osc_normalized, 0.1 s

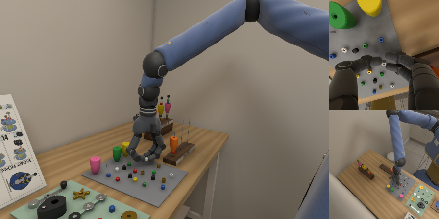R 688 88 25, 0 0 -100, 6 -100 0, 5, tips 0 -16 158, 15 10 160, -15 14 160. Base. Camera 43 453 393, 81 -55 -22, -54 -84 7

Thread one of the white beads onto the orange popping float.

[-0.001, -0.009, 0.080, 0.002, -0.001, -0.076, 0.94, 0.000, 0.000, 0.000, 0.000, 0.000, 0.000, 0.000, 0.000, 0.000, 0.000, 0.000, 0.000]
